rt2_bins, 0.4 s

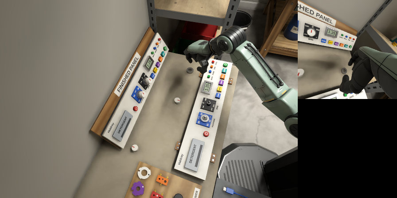R 428 -414 962, 0 1 -100, 54 -84 -1, 23, tips 22 26 129, 22 86 130, 8 52 89, -13 49 80. Camera 562 160 1646, 10 -51 -85, -99 -2 -10

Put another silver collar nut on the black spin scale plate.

0 132 86 73 129 128 101 203 128 128 128 128 128 128 128 128 128 128 128 128
